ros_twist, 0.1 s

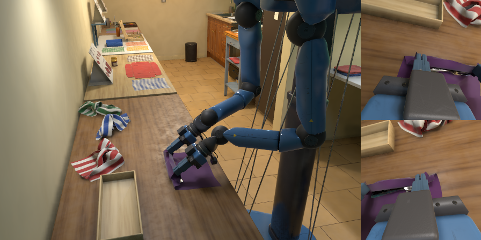R 462 -84 854, 79 0 -62, 0 -100 0, 2. L 465 85 854, 78 -1 -62, -1 -100 0, 2. Base. Camera 647 1065 1540, -18 -89 -42, -98 21 -2

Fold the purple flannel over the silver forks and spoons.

right_twist: {linear: {x: -0.002, y: -0.003, z: -0.002}, angular: {x: 0.00, y: 0.00, z: 0.00}}
right_gripper: {position: 0.003}
left_twist: {linear: {x: 0.000, y: 0.000, z: 0.000}, angular: {x: 0.00, y: 0.00, z: 0.00}}
left_gripper: {position: 0.003}
cmd_vel: {linear: {x: 0.000, y: 0.000}, angular: {z: 0.00}}
